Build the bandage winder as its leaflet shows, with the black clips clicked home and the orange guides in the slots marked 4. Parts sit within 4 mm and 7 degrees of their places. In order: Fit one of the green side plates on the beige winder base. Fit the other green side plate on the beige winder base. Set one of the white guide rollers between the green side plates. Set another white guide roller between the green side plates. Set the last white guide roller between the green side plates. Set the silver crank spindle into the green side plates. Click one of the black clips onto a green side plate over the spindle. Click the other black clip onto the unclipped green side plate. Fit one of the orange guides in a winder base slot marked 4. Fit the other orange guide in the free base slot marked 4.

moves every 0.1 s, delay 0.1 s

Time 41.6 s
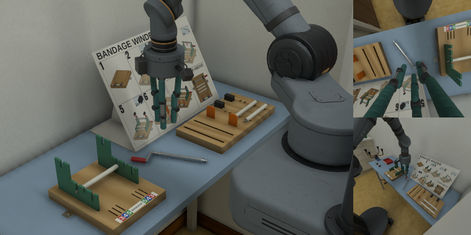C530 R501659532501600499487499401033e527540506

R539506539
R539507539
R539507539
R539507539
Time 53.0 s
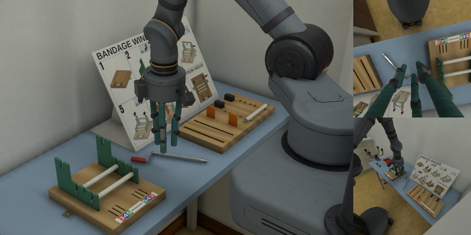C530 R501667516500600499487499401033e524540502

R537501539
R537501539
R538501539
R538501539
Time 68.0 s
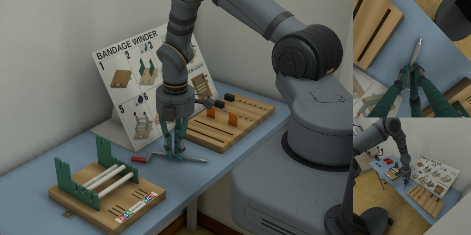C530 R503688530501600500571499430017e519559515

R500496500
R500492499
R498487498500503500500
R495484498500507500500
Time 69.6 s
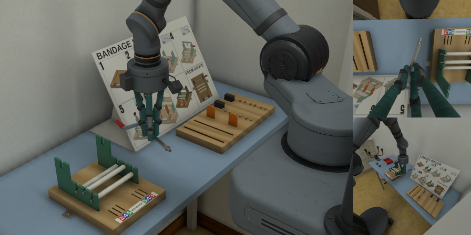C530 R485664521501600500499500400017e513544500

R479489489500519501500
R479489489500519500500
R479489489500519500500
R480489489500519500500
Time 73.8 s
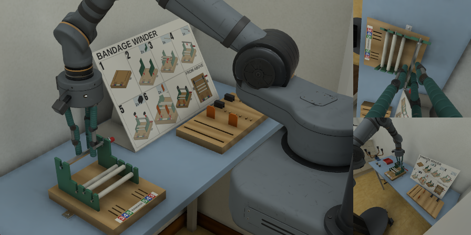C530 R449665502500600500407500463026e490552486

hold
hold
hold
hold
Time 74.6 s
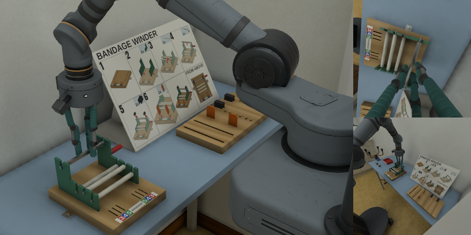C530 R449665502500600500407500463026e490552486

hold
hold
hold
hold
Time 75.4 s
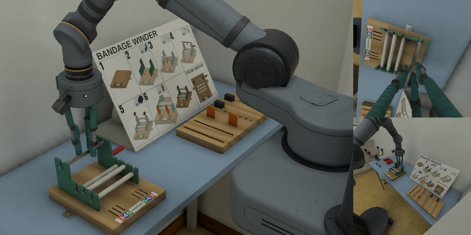C530 R449665502500600500407500463026e490552486

hold
hold
hold
hold
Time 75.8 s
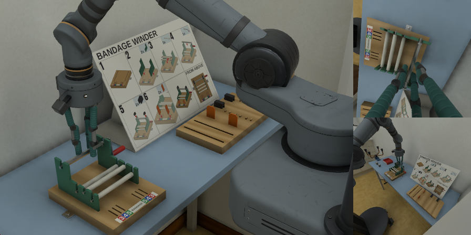C530 R449665502500600500407500463026e490552486

hold
hold
hold
hold
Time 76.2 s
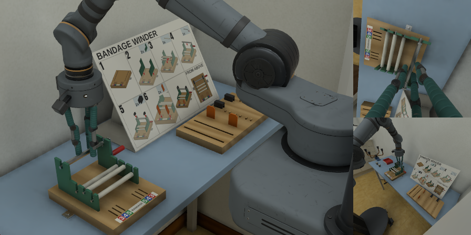C530 R449665502500600500407500463026e490552486

hold
hold
hold
hold
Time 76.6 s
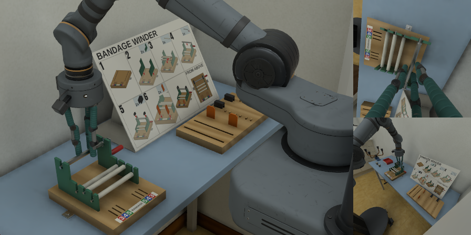C530 R449665502500600500407500463026e490552486

hold
hold
hold
hold
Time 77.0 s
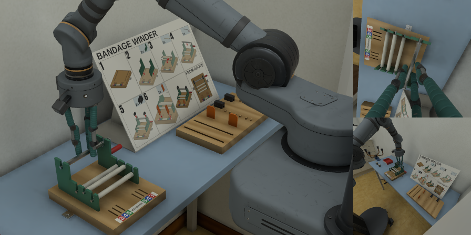C530 R449665502500600500407500463026e490552486

hold
R500494500
R500489500
R500491500
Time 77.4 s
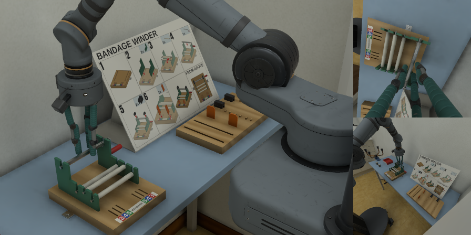C530 R449663502500600500407500463026e490550485

Re497496498
Re493496496
Re492496495
Re493497494
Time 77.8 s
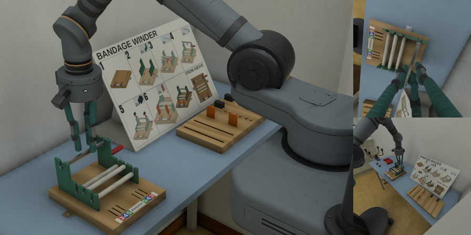C530 R449662502500600499407500463026e489548484

hold
Re494498494
hold
Re494500492
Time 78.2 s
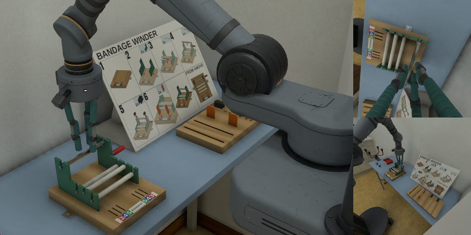C530 R449662502500600499407500463026e487547482

R501499501500500499504
R504491503501499500500e502494493
R509483509503497501500
R518484519505494502500
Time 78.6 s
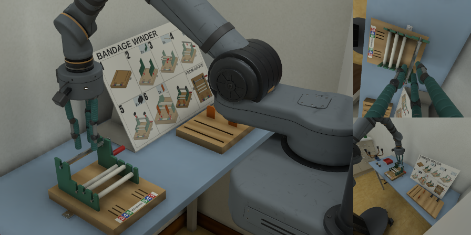C530 R451658504500600501408500461030e488545479

R528492530507491503500
R535500538509489504500
R537504539510489504500
R537505538510489504500
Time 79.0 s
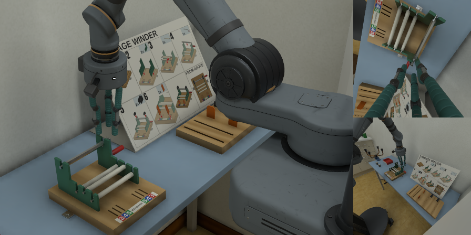C530 R465657518493599513415501448030e498538484

R537505538510488503500
R538505540511488503500
R537506540511489504500
R536505538510489504500
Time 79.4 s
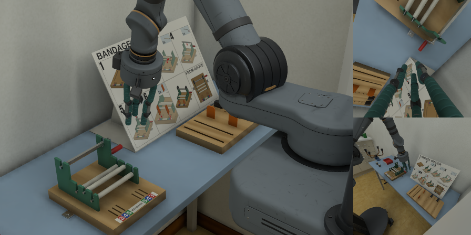C530 R481660535484595526425505434030e509537493

R536505538510488504500
R537505539510488504500
R538505539510489504500
R538505539510489504500
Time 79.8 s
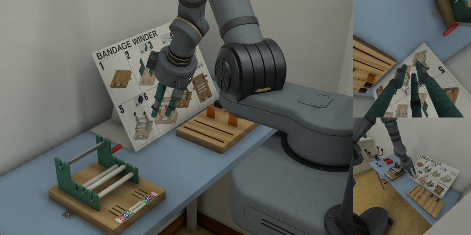C530 R499662553471589536439512422030e523541505

R537505539511489504500
R537505539511489504500
R537505538510489504500
R537505538510489504500
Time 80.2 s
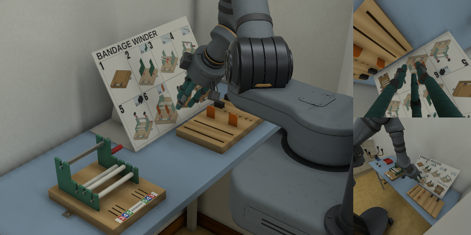C530 R513664568461582542451520415030e542548519

R537505538510488505500
R536506538510488505500
R537506538510489504500
R534506535510490504500
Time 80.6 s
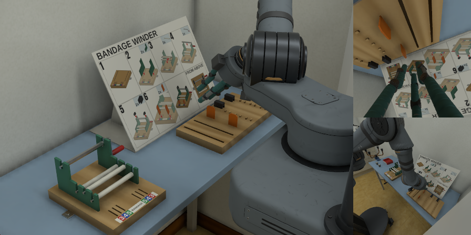C530 R529667584448572546465530412030e564558530

R530506531509491504500
R522506522506493503500
R513504513504496501500
R506502506
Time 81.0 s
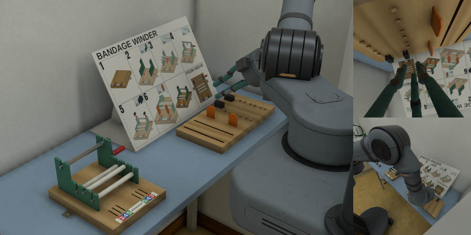C530 R539669594440565546473538411030e577568536

R502500504501500500500
R501500502
hold
R500500500500500500500
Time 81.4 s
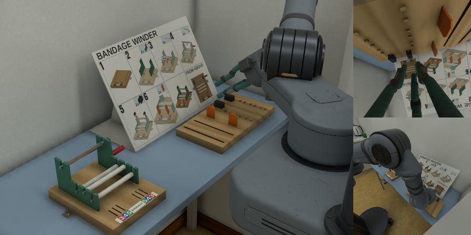C530 R540670595440565546473538411030e577568536

hold
hold
hold
hold
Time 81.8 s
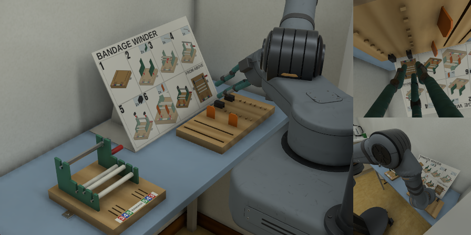C530 R539670595440565546473538411031e577568536

hold
hold
hold
hold
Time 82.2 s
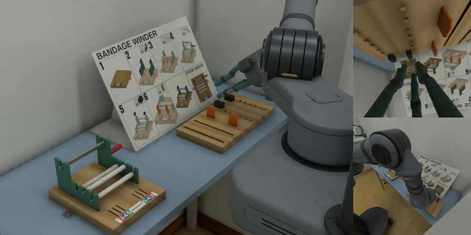C530 R539670595440565546473538411030e577568536

hold
hold
hold
hold
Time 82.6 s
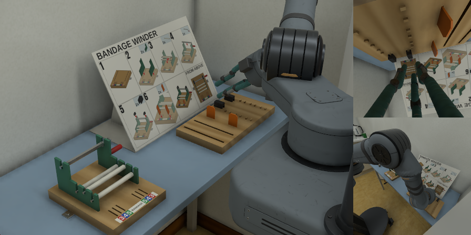C530 R539670595440565546473538411030e577568536

hold
hold
hold
hold
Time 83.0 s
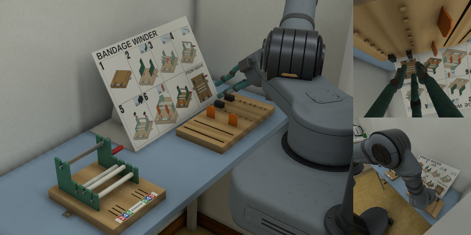C530 R539670595440565546473538411030e577568536

hold
hold
hold
hold
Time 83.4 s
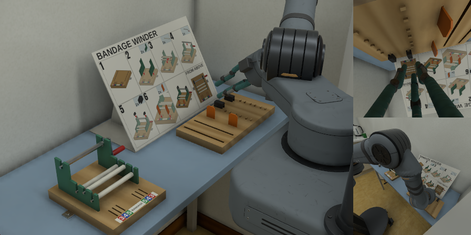C530 R539670595440565546473538411030e577568536

hold
R500504501
R498509502
R497515503
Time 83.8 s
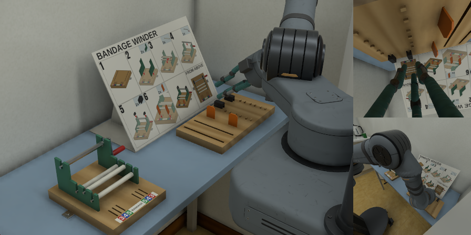C530 R539671595439565546473538411030e577570536

R496518503
R497516503
R497512502
R498509501
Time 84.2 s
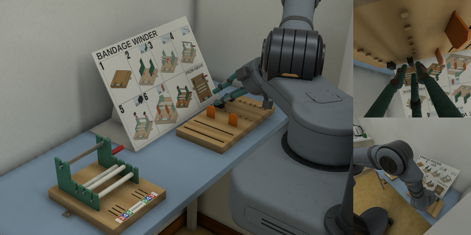C530 R538678596439565546473538411030e576577538

R498507501
R499504501
hold
hold
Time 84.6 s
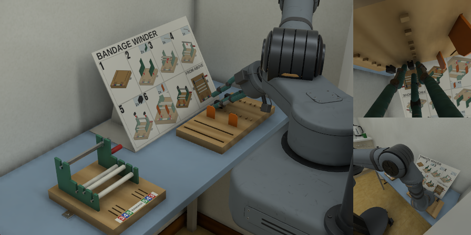C530 R537680597439565546473538411030e576578539

R500500500500500500470
R500500500
hold
hold
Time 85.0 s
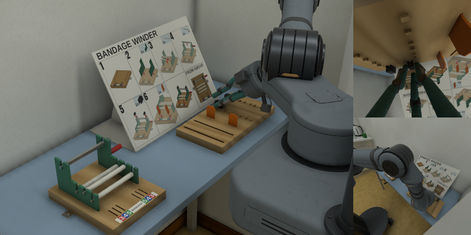C530 R537680597439565546473538411020e576578539

hold
hold
hold
hold
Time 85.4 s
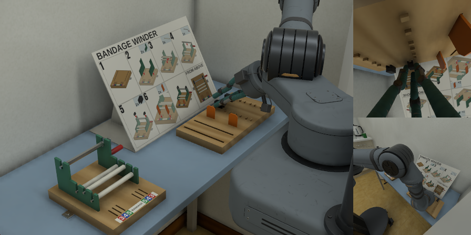C530 R537680597439565546473538411019e576578539

hold
hold
hold
hold
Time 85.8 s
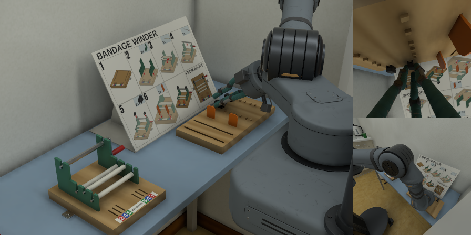C530 R537680597439565546473538411018e576578539

hold
hold
hold
hold
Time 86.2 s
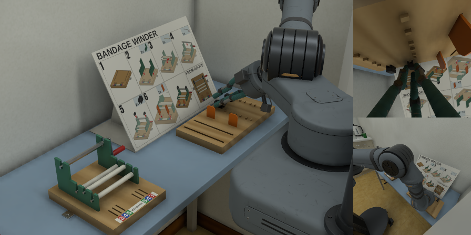C530 R537680597439565546473538411018e576578539

hold
hold
R500495500
R499489499
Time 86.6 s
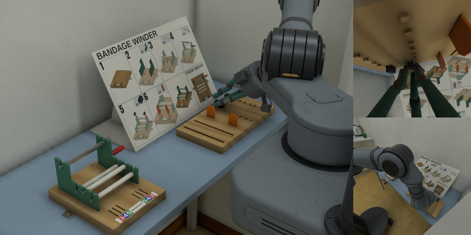C530 R537678597440565546473538411018e576578538

R494480493
R487474486
R478474476
R470477467
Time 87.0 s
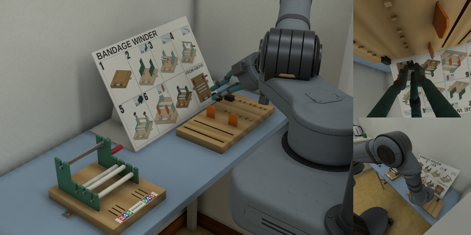C530 R532669591440565546473538412018e571567535

R465483462
R463488460
R463492459
R463493458
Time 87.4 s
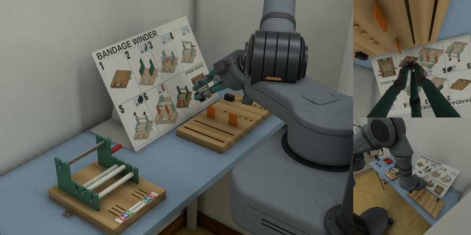C530 R515663572440565546473538412018e559558528

R462493458
R462494458500500500500
R463494458
R463493459
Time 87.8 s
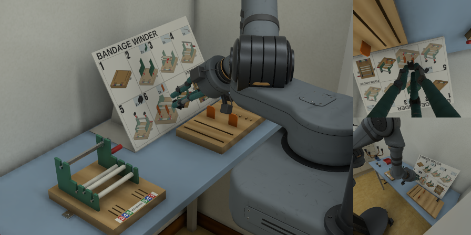C530 R500660556440565547473538412018e545553520

R463493459
R462494459e463495467
R462494458e463494457
R462493457
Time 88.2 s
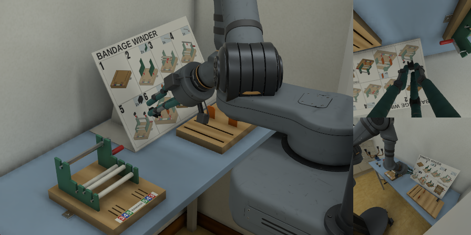C530 R482657536440565546473538412018e529551507

R463493458
R463494459
R462493459
R462493458
